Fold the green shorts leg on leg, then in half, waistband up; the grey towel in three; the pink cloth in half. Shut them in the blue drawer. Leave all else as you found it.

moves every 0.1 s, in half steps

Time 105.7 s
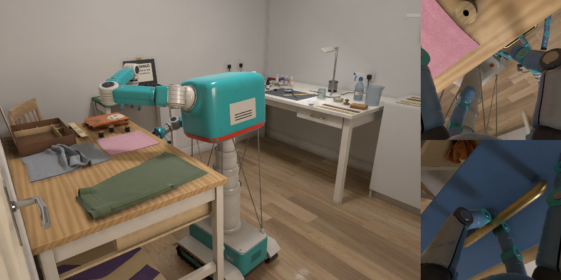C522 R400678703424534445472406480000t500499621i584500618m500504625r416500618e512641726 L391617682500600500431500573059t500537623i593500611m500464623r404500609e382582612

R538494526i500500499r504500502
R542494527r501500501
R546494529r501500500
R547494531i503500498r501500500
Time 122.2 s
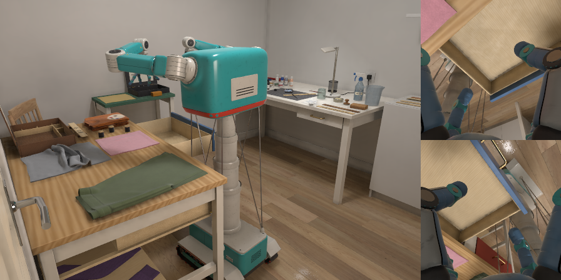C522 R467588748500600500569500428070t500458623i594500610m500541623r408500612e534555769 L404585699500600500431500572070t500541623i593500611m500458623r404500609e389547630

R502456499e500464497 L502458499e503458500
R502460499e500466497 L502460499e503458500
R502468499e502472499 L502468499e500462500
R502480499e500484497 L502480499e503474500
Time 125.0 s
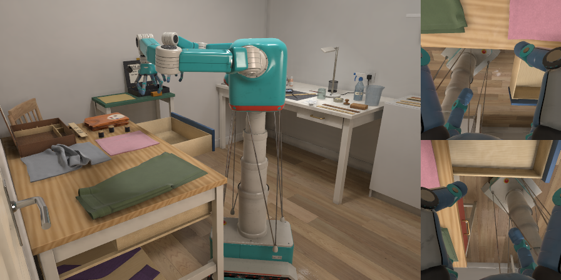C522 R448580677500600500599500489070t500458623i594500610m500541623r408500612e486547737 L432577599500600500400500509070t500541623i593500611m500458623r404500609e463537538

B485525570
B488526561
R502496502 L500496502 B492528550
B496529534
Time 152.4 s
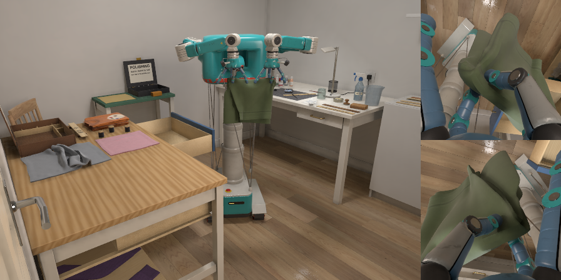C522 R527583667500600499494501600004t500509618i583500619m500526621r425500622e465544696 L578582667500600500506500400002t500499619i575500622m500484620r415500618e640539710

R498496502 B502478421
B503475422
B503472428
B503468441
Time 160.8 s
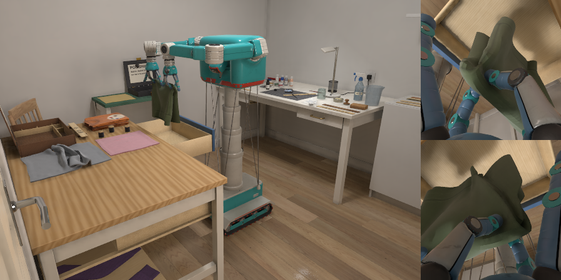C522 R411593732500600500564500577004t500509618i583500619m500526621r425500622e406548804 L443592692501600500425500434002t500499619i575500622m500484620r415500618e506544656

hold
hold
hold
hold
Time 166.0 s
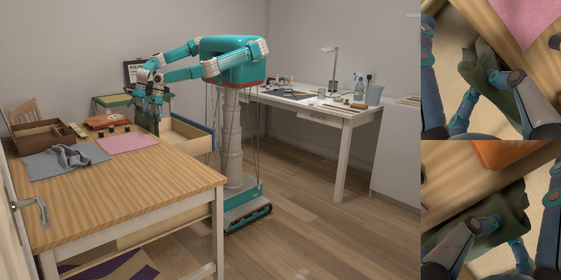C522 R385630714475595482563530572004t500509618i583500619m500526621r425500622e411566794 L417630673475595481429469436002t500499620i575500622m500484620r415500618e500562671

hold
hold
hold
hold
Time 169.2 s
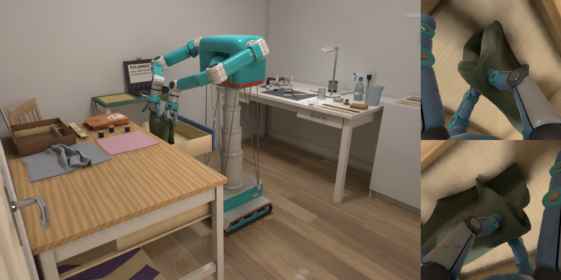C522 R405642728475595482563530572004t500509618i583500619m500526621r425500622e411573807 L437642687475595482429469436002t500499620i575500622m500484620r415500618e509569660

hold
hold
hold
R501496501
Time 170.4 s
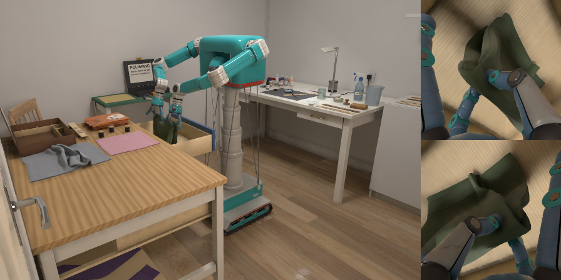C522 R410649731476595483564529571004t500509618i583500619m500526621r425500622e412576810 L442649691476595482429470436002t500499620i575500622m500484620r415500618e510573661

R523522516499502499500 L523520516
R522522518 L523520516501500499500
R523522516501502499500 L523522516
R523524516 L523524516500502497500
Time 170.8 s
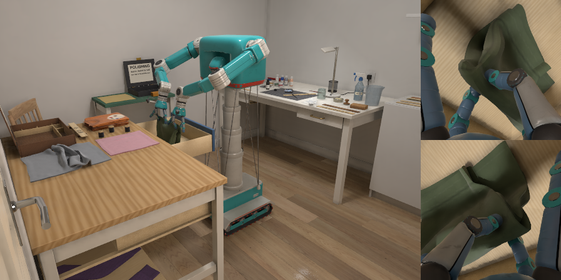C522 R415654735477596483566528570004t500509618i583500619m500526621r425500622e414580812 L447654694477596483429471436002t500499620i575500622m500484620r415500618e512576661

R523524516501502499500 L525526518
R525526518500502497500 L525524518501502499500
R523526516500502497500 L525524518
R523526516501502499500 L523526516501502499500
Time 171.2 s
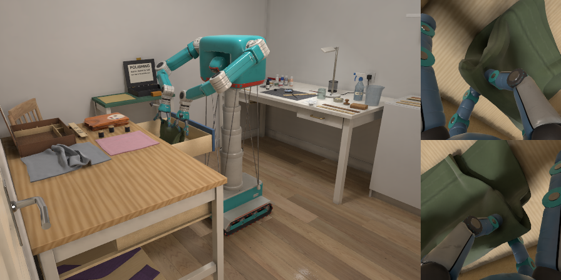C522 R420661738478596484567527569004t500509618i583500619m500526621r425500622e416584813 L452661698478596484428472437002t500499620i575500622m500484620r415500618e513581662

R520526516501502499500 L523526516503502497500m500527482
R522526518501502496500 L523524516
R523524516501502496500 L522522515500500497500
R522522515501504499500 L522522515501502496500
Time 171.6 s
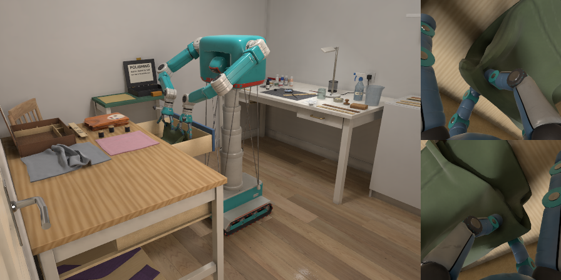C522 R425667742480597485569524568004t500509618i583500619m500526621r425500622e418587815 L456667701480597485427475437002t500499620i575500622m500484620r415500618e515584664

R519522515501504499500 L520522514
R517520514501502496500 L519520515503502497500
R517518514 L517518514
R516518512501502499500 L517516511503500497500
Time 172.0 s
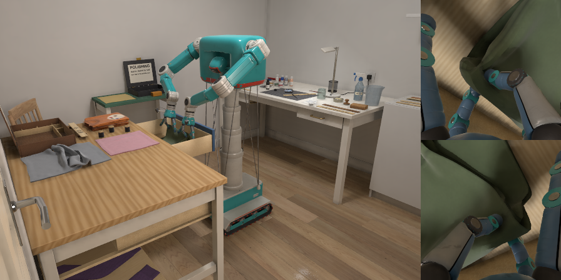C522 R428672745482597487571522567004t500509618i583500619m500526621r425500622e420590816 L460672704482597487425477437002t500499620i575500622m500484620r415500618e516588666

R516514509501502499500 L516514509
R513512510 L513512510500502497500
R510508507500502497500 L512508508500502497500
R506502505 L506502505
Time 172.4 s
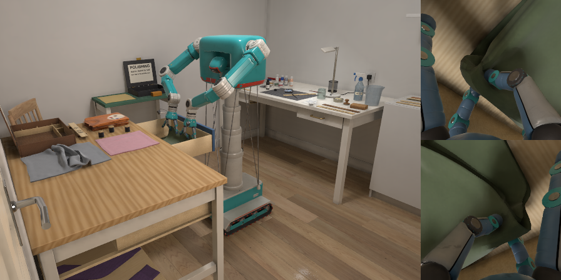C522 R431675746483598488572521566004t500509618i583500619m500526621r425500622e422592816 L462675705483598487425479438002t500499620i575500622m500484620r415500618e517590667

R501498501500500500500
hold
hold
hold
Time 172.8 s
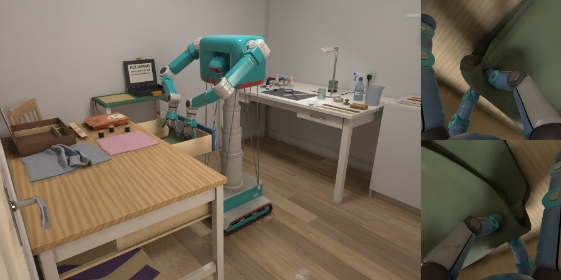C522 R431675746483598488572521566004t500509618i583500619m500526621r425500622e422592816 L462675705483598487425479438002t500499620i575500622m500484620r415500618e517590667

R507504507501502499500 L507506507501500499500
R515514517503504494500 L515516517504502496500
R519520521504504493500 L519520521504502493500
R516520518503504494500 L516516518503502494500
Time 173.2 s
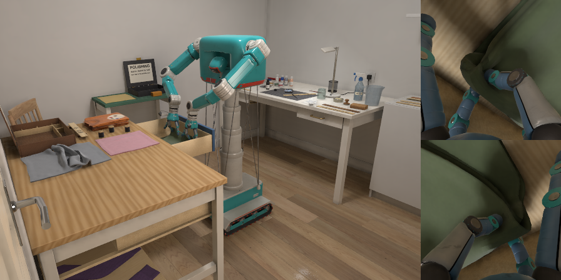C522 R433679749486599490574517565004t500509618i583500619m500526621r425500622e423594817 L465679709487599490423483438002t500499620i575500622m500484620r415500618e518592669

R512510511 L510508510
R504500504 L504500504
hold
hold
R500490503501500499500 L501490501501500499500
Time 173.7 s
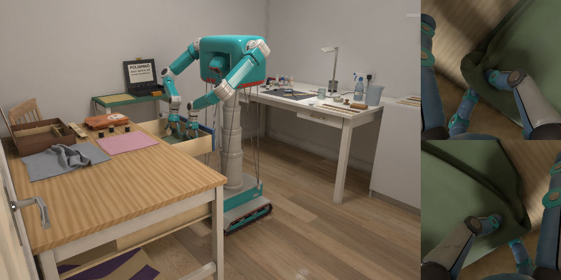C522 R434680750487599490575516565004t500509618i583500619m500526621r425500622e423595818 L466680709487599490423484438002t500499620i575500622m500484620r415500618e518593670

R500486503503500497500t500505493i504500497m500476489r495500498 L500486503503500497500t500491492i505500498m500520488r498500498
Rt500484503i510500493m500490498r487500493 Lt500512501i512500494m500503498r495500497
R500494500t500465506i509500493m500502502r485500491 Lt500524503i515500491m500489503r490500492
Rt500465504m500507502 Lt500528503i516500488m500485503r490500492
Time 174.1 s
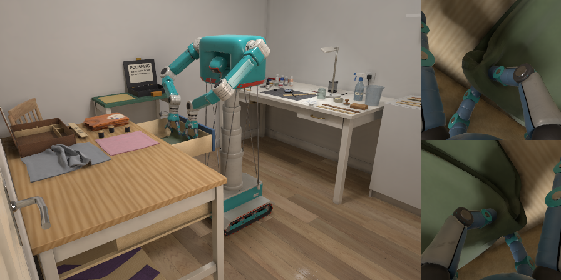C522 R434679750488599492575514565008t500500620i586500617m500522621r417500619e423594818 L466679710489599491423486438006t500505620i583500619m500485619r413500616e518592669

Rt500474501m500510503r490500493 Lt500524502m500483504
Rt500489499i504500497m500505501r492500494 Lt500512501i509500493m500492502
Rt500497500 Lt500503500m500498500r498500498
Li503500497m500501500
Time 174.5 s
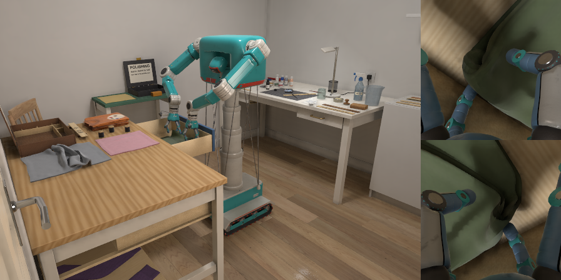C522 R434679750488599492575514565047t500469623i589500614m500530623r406500610e423594818 L466679710489599491423486438048t500531623i594500611m500469624r405500609e518592669

Rt500501501i503500497r499500499 Lt500499500i501500499
Rt500501500i503500497r496500496
Ri503500497 Lr500500501
Ri506500494 L500496500
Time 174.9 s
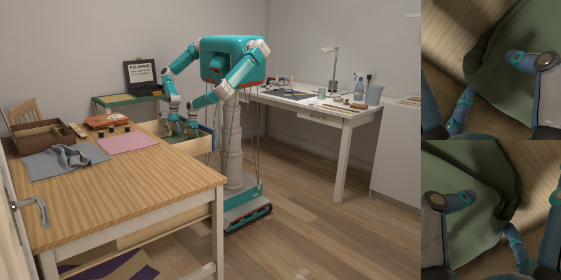C522 R434679750488599492575514565046t500470623i591500613m500530623r405500610e423594818 L466679710489599491423486438047t500530623i596500609m500470623r404500609e518592669

R501496499 Lr499500499
hold
Ri503500497r495500495 L500498500
Ri503500497
hold
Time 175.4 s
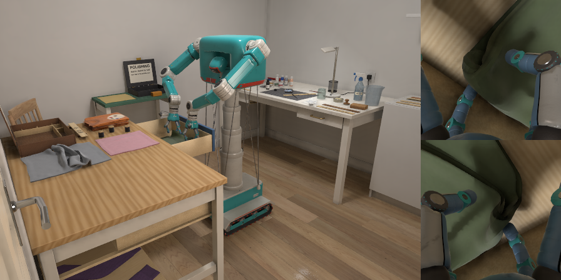C522 R434679750488599492575514565046t500470623i593500612m500530623r405500610e423594818 L466679709488599492423486438047t500530623i596500609m500470623r406500611e518592669

Rr495500495 Lr497500497
R503490500500500497500r495500494 L503492503501500499500
R503486500 L503488503r496500496
R501480501500500497500 L503482503500500497500
R501478501503502497500 L504478504501500496500
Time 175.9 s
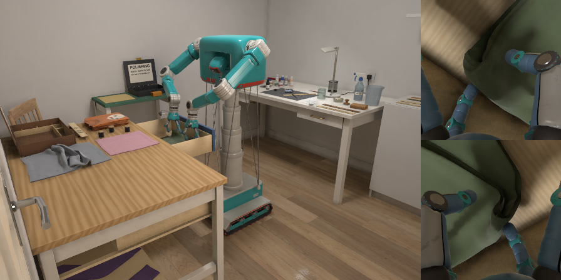C522 R434677750490599492575513565046t500470623i593500612m500530623r405500610e422593818 L466677710489599492423487438046t500530623i596500609m500470623r406500611e518591668

R501472501503502497500 L503474503503500494500r495500495
R501468501501500496500r494500493 L501470501
R500462503503500494500r494500493 L501464501501500496500r495500495
R500456503503500494500r494500493 L501458501503500494500r495500495
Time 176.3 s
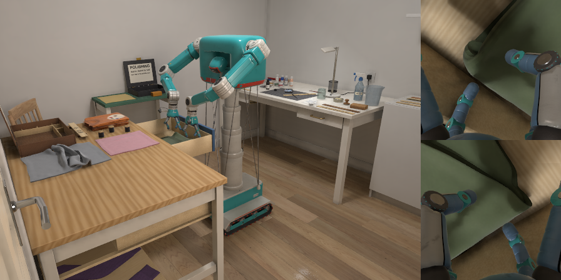C522 R434672751492600494576510565046t500470623i593500612m500530623r405500610e420589818 L467672710492599494422490438046t500530623i596500609m500470623r405500610e517589666

R499448501503500494500r494500492 L500448497503500494500r495500494
R499440501r494500492 L498440496501500496500r495500494e490464479
R499432501503500497500r493500492 L498432496501500496500r496500495
R497426503504500496500r493500491e483470506 L497428494503500494500
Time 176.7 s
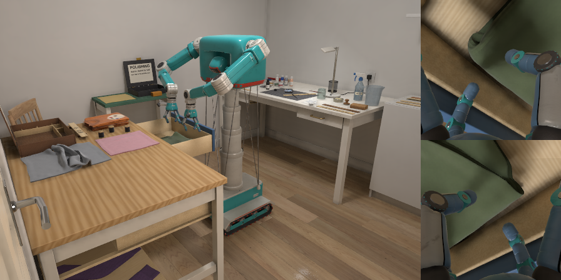C522 R434661751495600496576506565046t500470623i593500612m500530623r404500609e416583819 L466661710495600496422494438046t500530623i596500609m500470623r403500608e515582661

R494422503r493500491 L497424492
R492420503503500497500r497500496 L498420487r498500497
R487416502r501500500 L499416480501500499500r499500499
R484412499501502499500r502500502 L499414472
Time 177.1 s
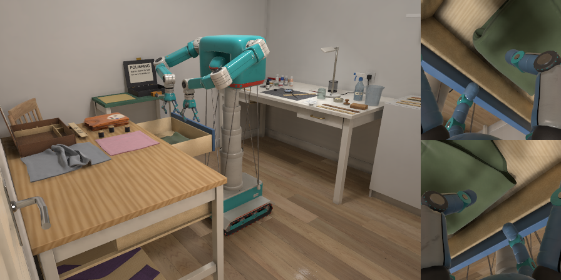C522 R432642751497600498576503565046t500470623i593500612m500530623r402500607e412575821 L466642707497600498422497437046t500530623i596500609m500470623r403500608e515573656

R482410499 L500412462500500497500r499500499
R476410499501502499500 L500410456r499500499
R473410499 L502410452
R472410495501502499500 L503410448501500499500r499500499
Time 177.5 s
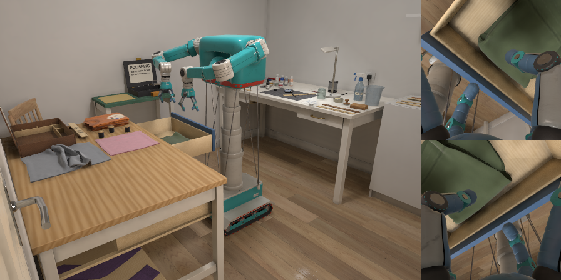C522 R427624751498600499577502564046t500470623i593500612m500530623r404500609e408564822 L466624698498600498422497437046t500530623i596500609m500470623r404500609e517562648

R470410497 L504412443
R467412497 L503412442
R469414495501500499500 L503416442
R470418497 L504420443500500497500
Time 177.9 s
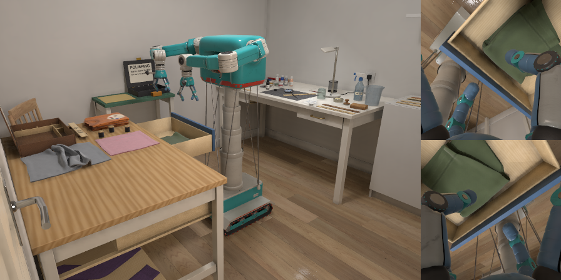C522 R420605750499600499577501563046t500470623i593500612m500530623r404500609e406554822 L466605686499600499422498437046t500530623i596500609m500470623r404500609e523551640

R470424497500502500500 L503426445
R473432496500502500500 L503430450
R477440498 L502440458
R480448498 L502450463
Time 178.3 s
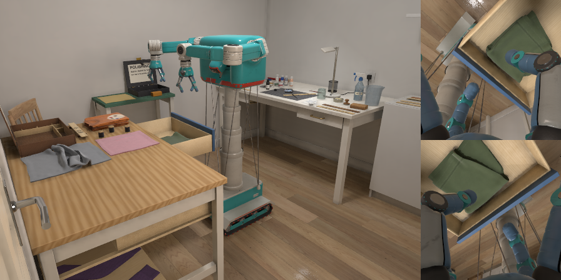C522 R414591749500600500578501563046t500470623i593500612m500530623r404500609e406546821 L467591675500600500422500438046t500530623i596500609m500470623r404500609e528543637

R487466499 L502468477
hold
hold
L501496501
hold
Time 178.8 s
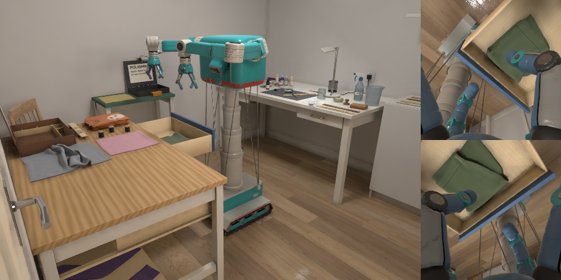C522 R412587749500600500578501563046t500470623i593500612m500530623r404500609e406545820 L467587672500600500422500438046t500530623i596500609m500470623r404500609e529541636

hold
R500504500500508500500
R499512501500514500500
R496516502500518500500
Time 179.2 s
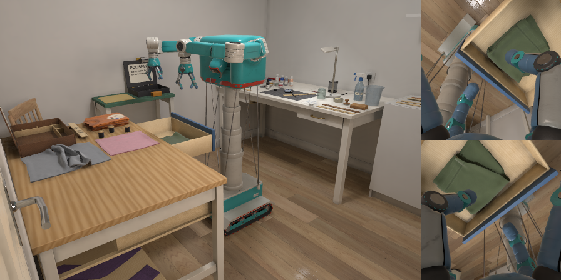C522 R411589749500600500582500557046t500470623i593500612m500530623r404500609e406545821 L467587672500600500422500438046t500530623i596500609m500470623r404500609e529541636

R494518503500520500500
R494520503500520500500
R494522503499522499500
R494526503499524499500
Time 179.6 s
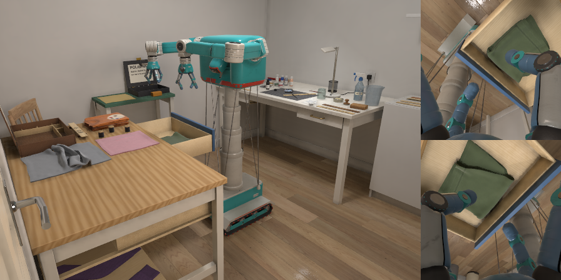C522 R410595749500600500590500543046t500470623i593500612m500530623r404500609e406548821 L467587672500600500422500438046t500530623i596500609m500470623r404500609e529541636

R494528503500526500500
R493530502500526500500
R493530502500528500500
R493532502500530500500
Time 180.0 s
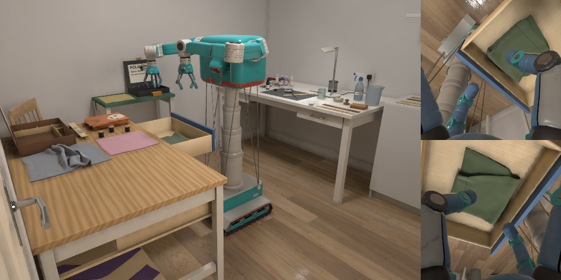C522 R408601749500600500596500527046t500470623i593500612m500530623r404500609e406552822 L467587672500600500422500438046t500530623i596500609m500470623r404500609e529541636

R493534502499530501500
R493536502499530501500
R493540502500532500500
R492540500500534500500
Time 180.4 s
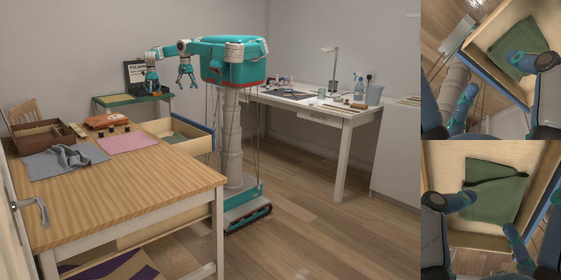C522 R406611749500600500600500500046t500470623i593500612m500530623r404500609e407556822 L467587672500600500422500438046t500530623i596500609m500470623r404500609e529541636

R493542502500534500500
R492542500500534500500
R493544499500534500500
R493544499499534501500
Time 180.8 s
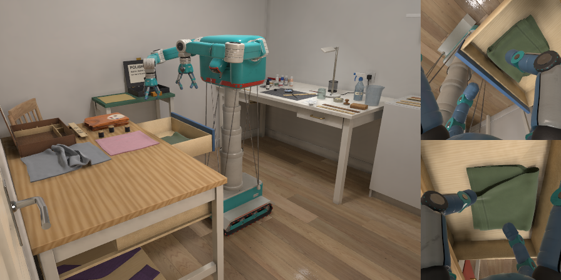C522 R404621749500600500597500475046t500470623i593500612m500530623r404500609e408562822 L467587672500600500422500438046t500530623i596500609m500470623r404500609e529541636

R493546499499534501500
R493546499500534500500
R493548499500534500500
R493548499500534500500
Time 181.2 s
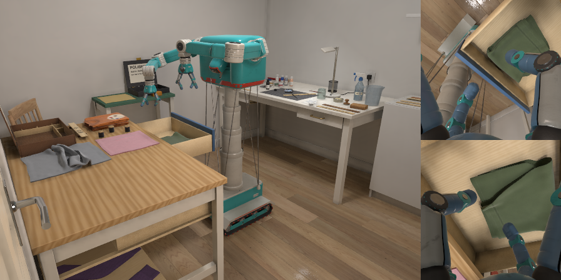C522 R402632749500600500587500451046t500470623i593500612m500530623r404500609e409568820 L467587672500600500422500438046t500530623i596500609m500470623r404500609e529541636

R496548499500534500500
R494546497497528500500
R496546496494522497500
R494546497494518495500
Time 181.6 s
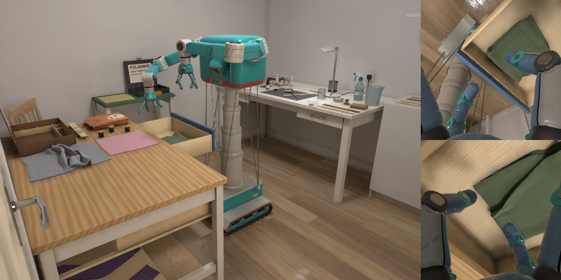C522 R401642748501600499577498436046t500470623i593500612m500530623r404500609e412574819 L467587672500600500422500438046t500530623i596500609m500470623r404500609e529541636

R494548497494514495500
R494548497493510496500
R496548496493510496500
R494546497494510495500
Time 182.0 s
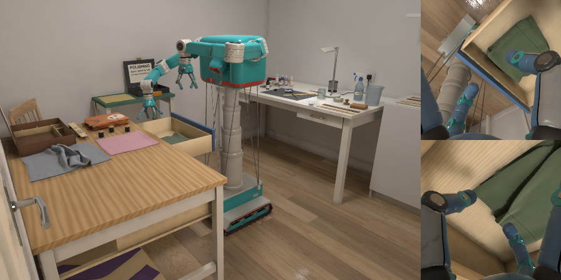C522 R400655747505600493569492429046t500470623i593500612m500530623r404500609e414580818 L467587672500600500422500438046t500530623i596500609m500470623r404500609e529541636

R494544497494510495500
R494544497494510495500
R497544497494510495500
R496540499493510496500
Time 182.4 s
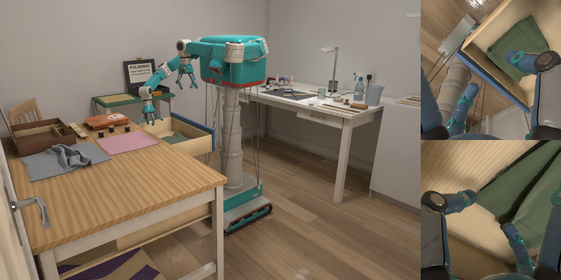C522 R399664746509599489564486424046t500470623i593500612m500530623r404500609e417586816 L467587672500600500422500438046t500530623i596500609m500470623r404500609e529541636

R496538499494508497500
R496536499496506496500
R497532497496506496500
R499528499494508497500
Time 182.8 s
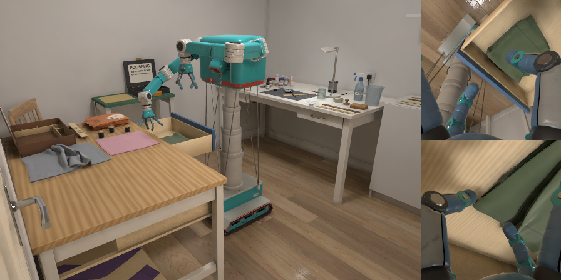C522 R398672745511598485559481422046t500470623i593500612m500530623r404500609e420590814 L467587672500600500422500438046t500530623i596500609m500470623r404500609e529541636

R499524499496506499500
R499514501
R500502500
R500496500500500500500
